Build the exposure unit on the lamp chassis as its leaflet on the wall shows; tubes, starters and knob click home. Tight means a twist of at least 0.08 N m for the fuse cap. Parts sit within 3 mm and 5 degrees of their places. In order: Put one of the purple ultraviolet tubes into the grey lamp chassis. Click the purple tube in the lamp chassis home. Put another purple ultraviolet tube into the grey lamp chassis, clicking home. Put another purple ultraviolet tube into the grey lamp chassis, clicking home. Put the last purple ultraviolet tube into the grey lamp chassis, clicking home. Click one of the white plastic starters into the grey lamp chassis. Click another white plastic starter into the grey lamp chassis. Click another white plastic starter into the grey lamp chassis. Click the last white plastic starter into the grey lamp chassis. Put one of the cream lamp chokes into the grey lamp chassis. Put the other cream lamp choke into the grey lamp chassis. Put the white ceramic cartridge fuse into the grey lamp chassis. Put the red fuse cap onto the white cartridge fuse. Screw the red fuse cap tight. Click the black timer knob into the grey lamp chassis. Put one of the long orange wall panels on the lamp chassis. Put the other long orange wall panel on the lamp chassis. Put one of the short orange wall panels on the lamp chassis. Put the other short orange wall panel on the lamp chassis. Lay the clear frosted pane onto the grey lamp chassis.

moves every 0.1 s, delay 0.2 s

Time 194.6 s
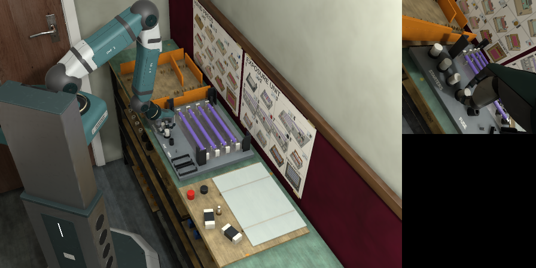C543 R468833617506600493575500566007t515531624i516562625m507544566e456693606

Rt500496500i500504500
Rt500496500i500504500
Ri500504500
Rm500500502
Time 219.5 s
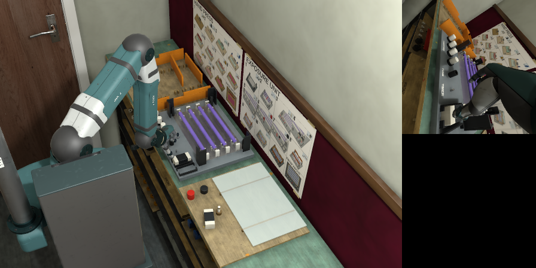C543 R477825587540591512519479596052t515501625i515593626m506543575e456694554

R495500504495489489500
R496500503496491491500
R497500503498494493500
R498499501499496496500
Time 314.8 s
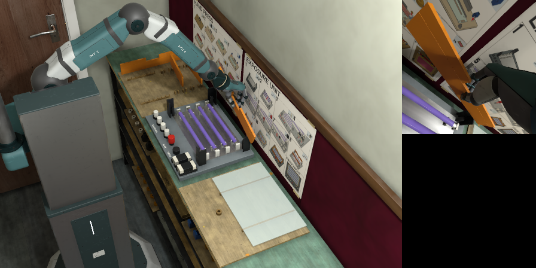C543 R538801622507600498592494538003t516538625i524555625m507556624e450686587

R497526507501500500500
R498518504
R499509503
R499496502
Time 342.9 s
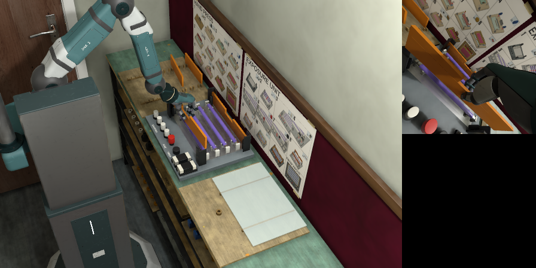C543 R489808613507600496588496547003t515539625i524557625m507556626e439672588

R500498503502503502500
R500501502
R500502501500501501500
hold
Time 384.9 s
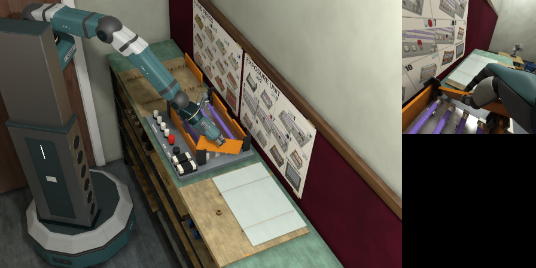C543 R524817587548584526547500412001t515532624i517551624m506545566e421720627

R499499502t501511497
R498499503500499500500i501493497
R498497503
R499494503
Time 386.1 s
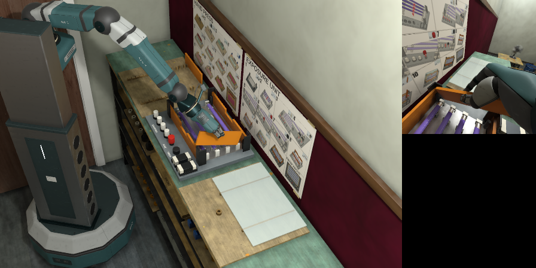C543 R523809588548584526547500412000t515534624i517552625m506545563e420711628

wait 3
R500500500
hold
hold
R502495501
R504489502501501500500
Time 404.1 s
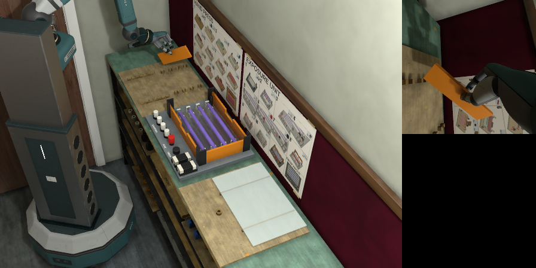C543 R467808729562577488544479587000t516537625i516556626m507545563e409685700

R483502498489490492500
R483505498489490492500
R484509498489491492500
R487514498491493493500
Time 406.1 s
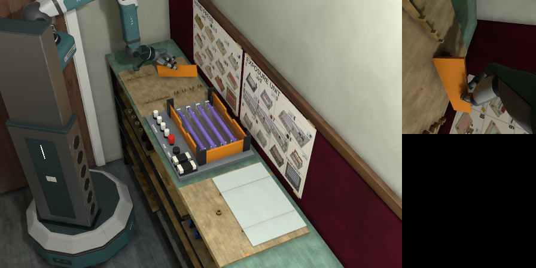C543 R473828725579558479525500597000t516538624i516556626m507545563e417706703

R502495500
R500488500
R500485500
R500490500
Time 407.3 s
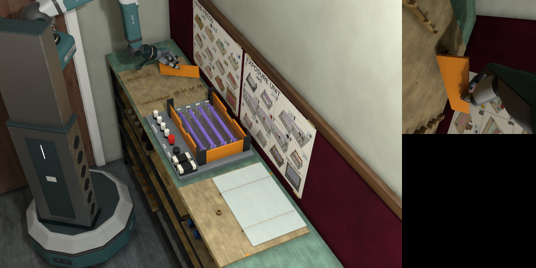C543 R476825723578558478528499596000t516538624i516556626m507545563e418704701

R515473466504509499500
R517471463504510499500
R518470461504510499500
R517470461504510499500
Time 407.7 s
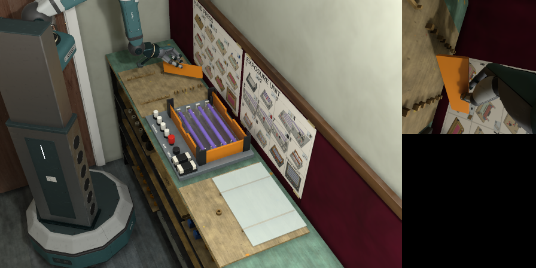C543 R481815711576559472539494592000t516538624i516556626m507545563e418697694

R516471463503510499500
R514474466503509499500
R511481474502507500500
R508487483502504500500
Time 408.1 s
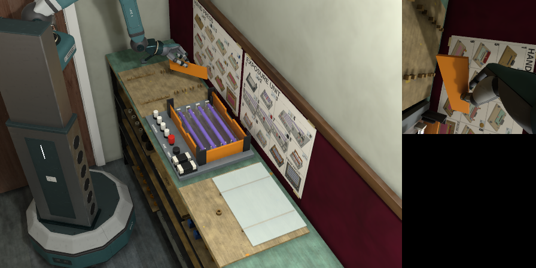C543 R488803696572559465551489585000t516538624i516556626m507545563e417687684

R504493491501502499500
hold
hold
hold
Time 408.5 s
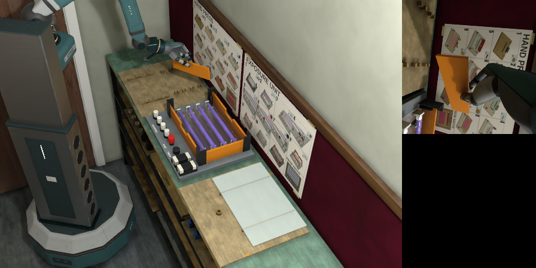C543 R490798690571560462556487582000t516538624i516556626m507545563e415682679

hold
R500500500 B500500502
B500500512
B500500526
R499500501 B500500540
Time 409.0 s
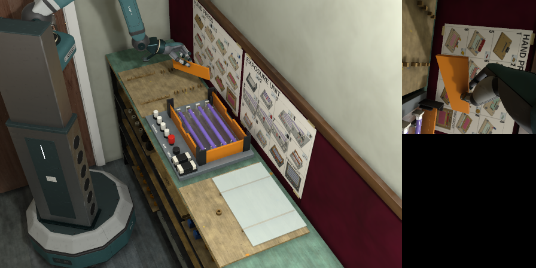C543 R490798690571560462555487582000t516538624i516556626m507545563e415682679

R499500502 B500500551
B500500561
B500500569
B500500575
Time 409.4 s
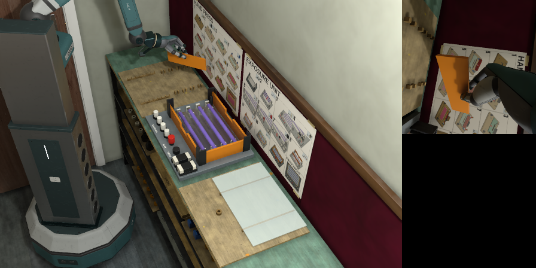C543 R484798709575560472544487589000t516538624i516556626m507545563e411683687

B500500577
B500500577
B500500574
B500500569
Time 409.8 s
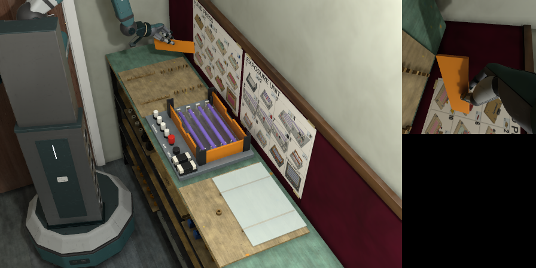C543 R467798738579560489524487596000t516538624i516556626m507545563e402683701

B500500561
B500500552
B500500541
B500500528
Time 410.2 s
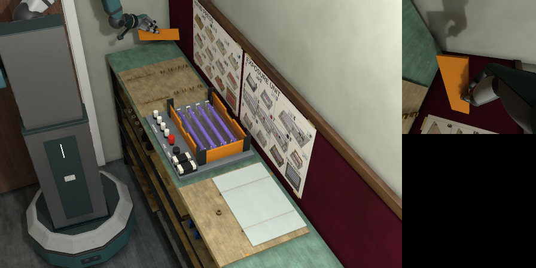C543 R448798761580560504505487599000t516538624i516556626m507545563e390683712

R500500500 B500500514
R501500499 B498500503
B494500499
B488500499
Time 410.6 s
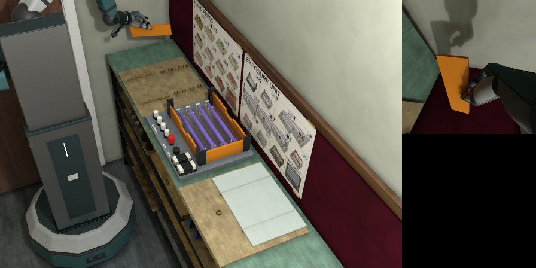C543 R440798768580560510498487599000t516538624i516556626m507545563e384683716

B482500499
B477500499
B471500499
B466500500
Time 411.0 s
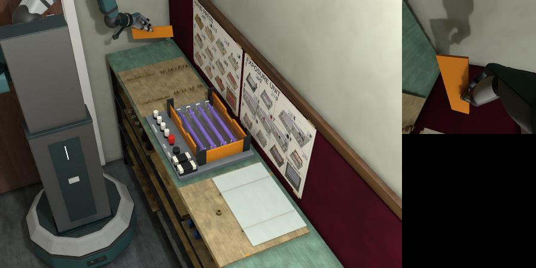C543 R442798762580560510498487599000t516538624i516556626m507545563e387683712

B460500500
B456500500
B451500500
B447500500
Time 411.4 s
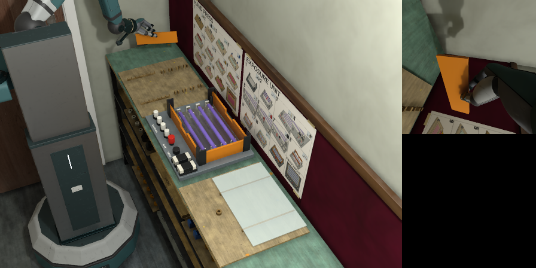C543 R449798749580560509498487599000t516538624i516556626m507545563e392683699

B443500500
B439500500
B435500500
B432500500
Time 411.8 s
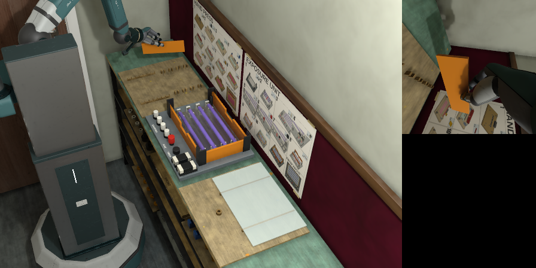C543 R458798728580560509498487599000t516538624i516556626m507545563e402683679

B430500500
B428500500
B426500500
B425500500
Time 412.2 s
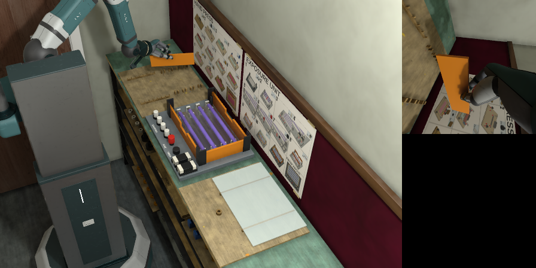C543 R470798701580560510498487599000t516538624i516556626m507545563e413683653

B424500500
B424500500
B424500500
B424500500
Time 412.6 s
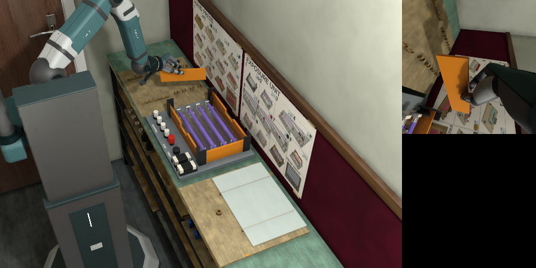C543 R483798672580560510498487599000t516538624i516556626m507545563e426683624

B425500500
B426500500
B429500500
B431500500
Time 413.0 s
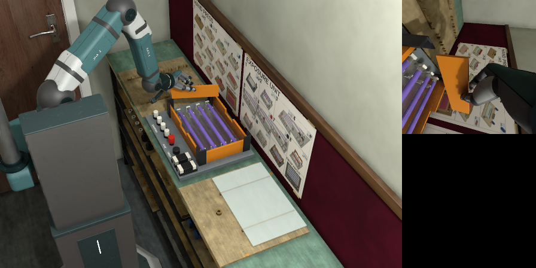C543 R497798643580560510498487599000t516538624i516556626m507545563e440683595

B433500500
B436500500
B440500500
B444500500
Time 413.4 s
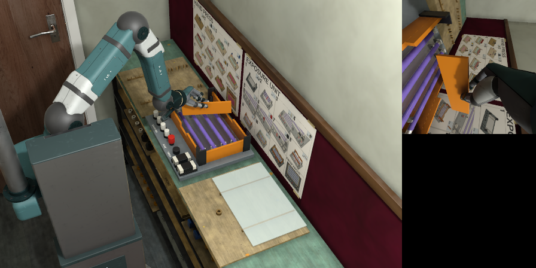C543 R509798616580560510498487599000t516538624i516556626m507545563e452683568

B448500500
B452500500
B457500500
B461500500
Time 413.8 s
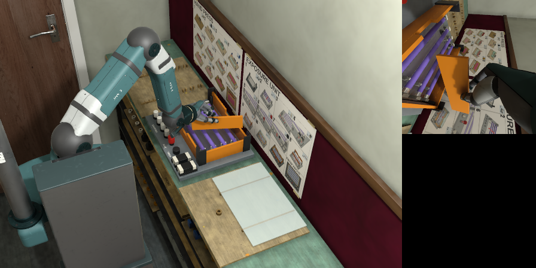C543 R518798595580560510498487599000t516538624i516556626m507545563e462683546

B467500500
Rt500509497i501490496 B472500500
B478500500
B484500500
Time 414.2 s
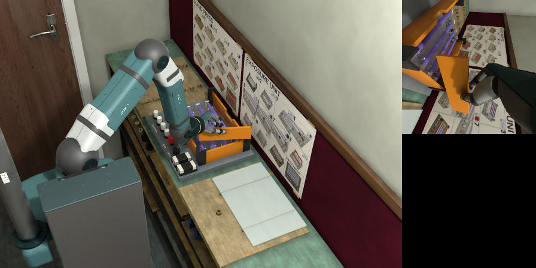C543 R525798581580560510498487599000t516538624i516556626m507545563e469683530

B490500500
B495500500
hold
hold
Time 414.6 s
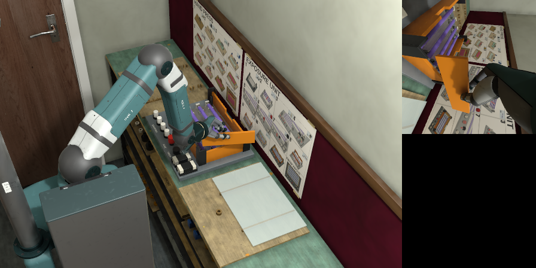C543 R527798575580560510498487599000t516537625i516555625m507545563e472683524

R497500507500499500500
R493501515500497500500
R488503528500495500500
R484504538500493500500
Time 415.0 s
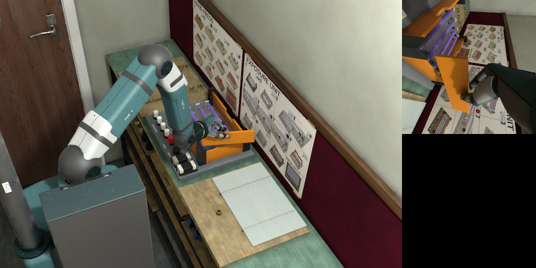C543 R527798577579560511497487599000t516537625i516555625m507545563e472683524

R480504545500492500500
R478504548500492501500
R478504550500492501500
R477504550500492500500
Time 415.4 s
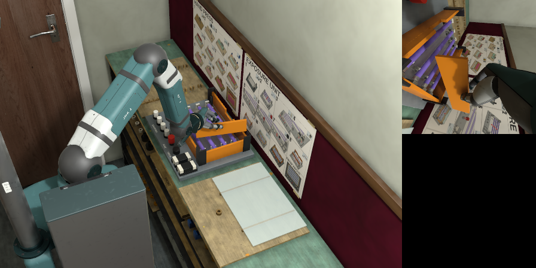C543 R520800593578560518487487598000t515537625i516555625m507545563e468686530

R477505550500492500500
R477505550500492501500
R477504550500493501500
R476504550500493500500
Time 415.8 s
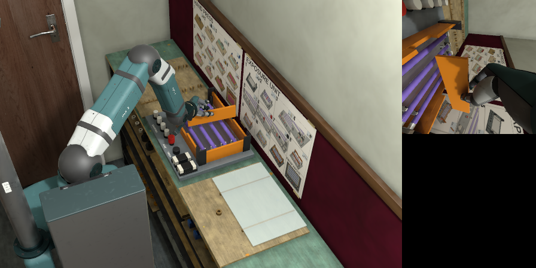C543 R511802614575560527476487596000t515537625i516555625m507545563e462692537

R476504550500493500500
R477504550500493500500
R477504550500494501500
R477505549500494501500
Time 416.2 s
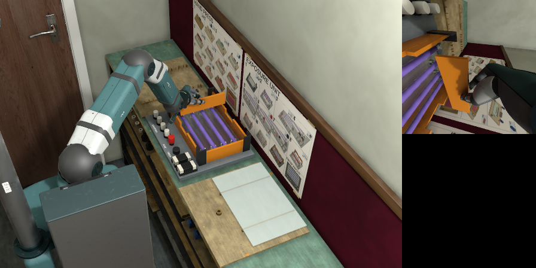C543 R502804636572561534467487593000t515537625i516555625m507545563e457700544

R479507542500495500500
R484508533500496500500
R489508521
R494507511
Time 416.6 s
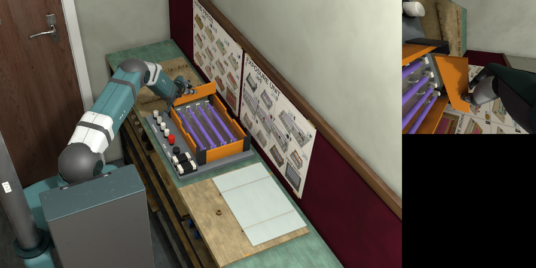C543 R494807654569562539460488591000t515537625i516555625m507545563e452711549

hold
R498501501
R498500500500500500500
hold
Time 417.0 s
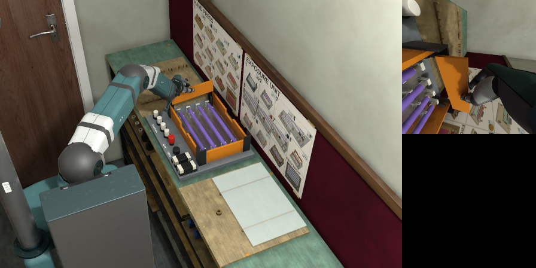C543 R492809659568562540458488590000t515537625i516555625m507545563e450718551

R500500500
hold
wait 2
R500500501499500501500
R500501503498501503500
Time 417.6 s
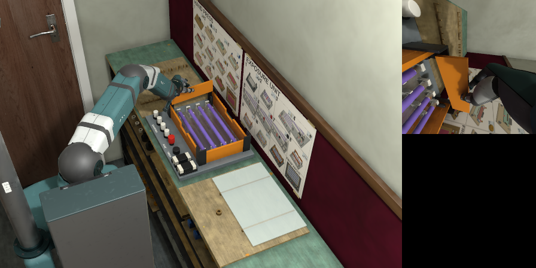C543 R492810659568562540458488590000t515537625i516555625m507545563e450718551

R500502506498502505500
R500503507497502505500
R500504505498501503500
R500505502
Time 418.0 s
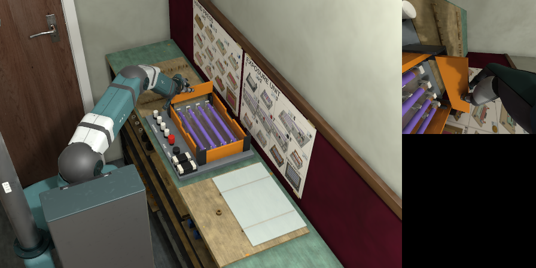C543 R492811661565566537461488591000t515537625i516555625m507545563e450720551

R501504501
R501503501
R501505501
R500507500
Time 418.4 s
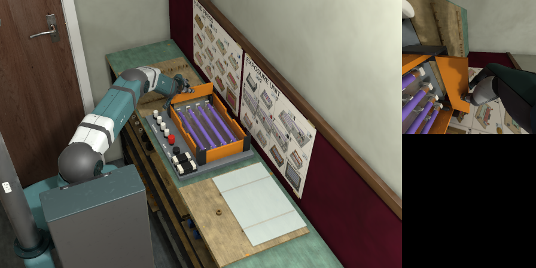C543 R492813662564568536461489592000t515537625i516555625m507545563e450723551

R500508500
R499507500
R499506500
R500504500
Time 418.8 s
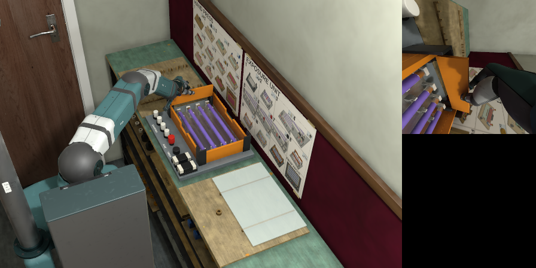C543 R492816662564568536461489592000t516537625i516555625m507545563e450726551

R500502500
hold
hold
hold
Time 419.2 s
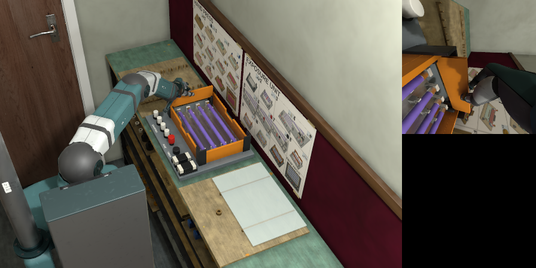C543 R492817662564568536461489591000t516537625i516555625m507545563e450727552

hold
R500504500
R500508499
R499514499
R499517498501500500500
R499517499
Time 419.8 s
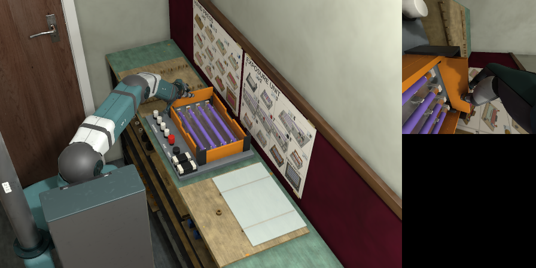C543 R492819661564568536461489592000t515537625i516555625m507545563e450729552

R500515499
R500512499
R500507499
R500504499
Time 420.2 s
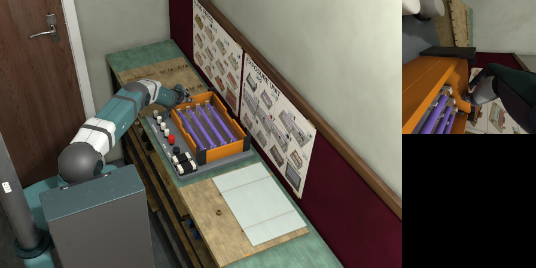C543 R492826661564567536461488591000t515538624i516556625m507545563e450735551

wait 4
Rt501505499i501495499
Rt500499500i500499500
Rt500498500i500502500
Rt500495500i500503499
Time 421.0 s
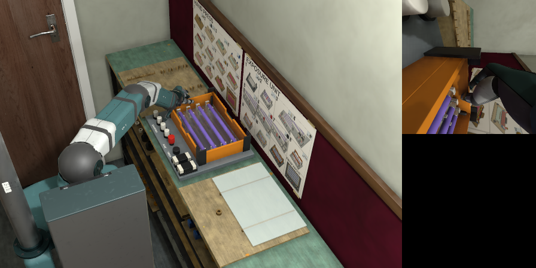C543 R492827661564567536461488591000t515538624i516557626m507545563e450738551

Rt500494500i499505499m500500502
Ri499505499m500497504
Ri499503500m500499507
Rm500500504
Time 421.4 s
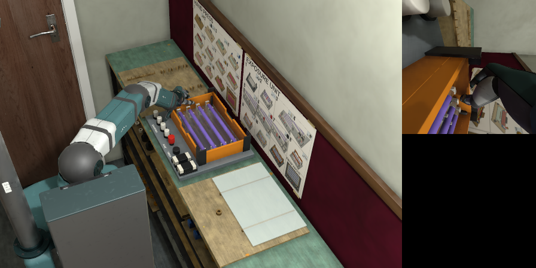C543 R492828661564567536461488591005t515533624i515561625m507544564e450738551

R500497500m500500503
R500494500i500499500m499500502
R500490500m499500502
R500487500m500500502
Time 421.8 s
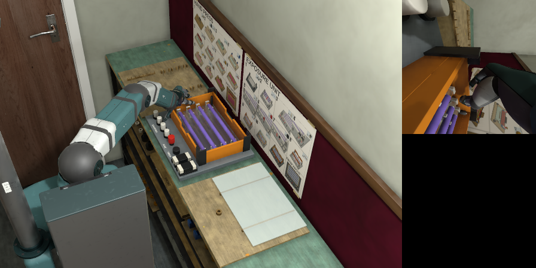C543 R492827661564567536461488591007t515531624i515564625m507543569e450737551

R500485500m500500502
R500488500m500500502
R500491500m500500502
hold
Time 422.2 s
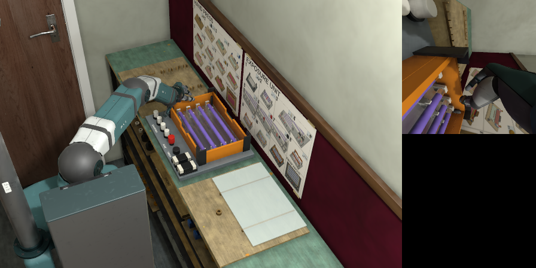C543 R492821661564567536461488591007t515531624i515563625m506543572e450732552

Rm500501502
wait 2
Rt500498501i500502501
Rt500490502i500513502m499501511
Rt500475502i503527502m498510532
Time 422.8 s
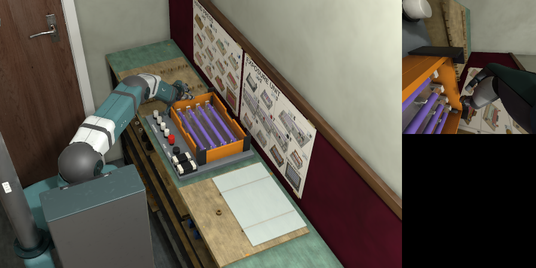C543 R492820661564567536461488591007t515531624i515563625m506544574e450729552

Rt500465499i506533499m498539546
Rt501468497i505528497m498558536
Ri506516497m502545516
Rm503526502
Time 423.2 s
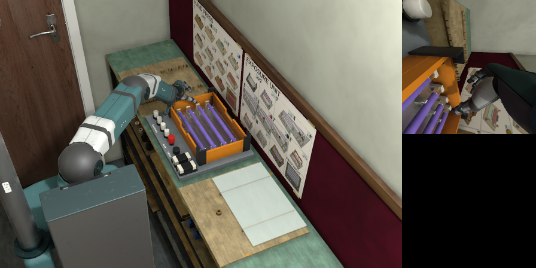C543 R492820661564567536461488591065t515501626i519595627m504567618e450729552

Rt500497499m502511499
hold
Rm500502500
R500499500
